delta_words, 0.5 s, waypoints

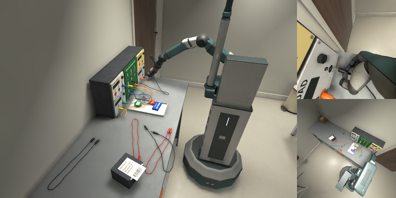R -11 816 1502, -74 61 -29, 27 67 69, 2, tips 19 34 106, 19 57 108, 6 45 62. Base. Camera 857, 0 58 81, 100 0 0

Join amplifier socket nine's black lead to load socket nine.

R left 6 down 1 ccw 5 tipright 5 close 2t500504498i500495497m500500500 B500500500
